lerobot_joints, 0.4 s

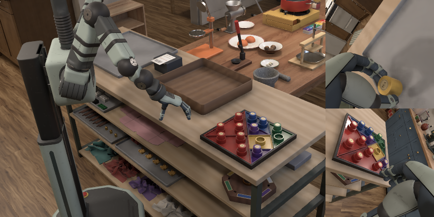R joints 157 -4 -48 125 -42 -5 -22, 433 -358 203, 0 0 -100, 100 0 0, 81, tips 13 -10 103, 18 89 104, 3 90 105, -11 90 102. L joints 149 49 -77 103 5 2 46, 52 701 37, 0 -2 -100, 55 -84 1, 32, tips 13 -16 105, 20 -61 105, 5 -60 105, -8 -34 55. Torso joints 737. Base. Camera 314 -1625 1039, 5 85 -53, 99 -12 -9
{"right_j1.pos": 156.9, "right_j2.pos": -3.6, "right_j3.pos": -48.3, "right_j4.pos": 125.4, "right_j5.pos": -42.2, "right_j6.pos": -5.0, "right_j7.pos": -22.4, "right_grip.pos": 100, "right_thumb_x.pos": 12.6, "right_thumb_y.pos": -10.4, "right_thumb_z.pos": 103.3, "right_index_x.pos": 17.7, "right_index_y.pos": 89.0, "right_index_z.pos": 104.3, "right_middle_x.pos": 3.3, "right_middle_y.pos": 89.6, "right_middle_z.pos": 105.3, "right_ring_x.pos": -10.5, "right_ring_y.pos": 89.9, "right_ring_z.pos": 102.2, "left_j1.pos": 148.5, "left_j2.pos": 49.0, "left_j3.pos": -76.6, "left_j4.pos": 102.7, "left_j5.pos": 5.2, "left_j6.pos": 1.5, "left_j7.pos": 46.2, "left_grip.pos": 40, "left_thumb_x.pos": 12.7, "left_thumb_y.pos": -15.8, "left_thumb_z.pos": 104.7, "left_index_x.pos": 19.9, "left_index_y.pos": -60.6, "left_index_z.pos": 105.2, "left_middle_x.pos": 4.8, "left_middle_y.pos": -60.4, "left_middle_z.pos": 105.1, "left_ring_x.pos": -8.1, "left_ring_y.pos": -33.5, "left_ring_z.pos": 55.0, "t1.pos": 736.8, "forward.pos": 0.0, "left.pos": 0.0, "turn_left.pos": 0.0}

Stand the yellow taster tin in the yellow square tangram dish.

{"right_j1.pos": 156.9, "right_j2.pos": -3.6, "right_j3.pos": -48.3, "right_j4.pos": 125.4, "right_j5.pos": -42.2, "right_j6.pos": -5.0, "right_j7.pos": -22.4, "right_grip.pos": 100, "right_thumb_x.pos": 12.5, "right_thumb_y.pos": -10.3, "right_thumb_z.pos": 103.3, "right_index_x.pos": 17.8, "right_index_y.pos": 89.0, "right_index_z.pos": 104.3, "right_middle_x.pos": 3.3, "right_middle_y.pos": 89.6, "right_middle_z.pos": 105.3, "right_ring_x.pos": -10.6, "right_ring_y.pos": 89.9, "right_ring_z.pos": 102.2, "left_j1.pos": 148.3, "left_j2.pos": 49.4, "left_j3.pos": -76.2, "left_j4.pos": 102.5, "left_j5.pos": 5.4, "left_j6.pos": 1.9, "left_j7.pos": 46.3, "left_grip.pos": 13, "left_thumb_x.pos": 12.7, "left_thumb_y.pos": -18.9, "left_thumb_z.pos": 104.8, "left_index_x.pos": 19.9, "left_index_y.pos": -52.7, "left_index_z.pos": 105.3, "left_middle_x.pos": 4.8, "left_middle_y.pos": -52.5, "left_middle_z.pos": 105.1, "left_ring_x.pos": -8.1, "left_ring_y.pos": -33.4, "left_ring_z.pos": 55.2, "t1.pos": 736.8, "forward.pos": 0.0, "left.pos": 0.0, "turn_left.pos": 0.0}
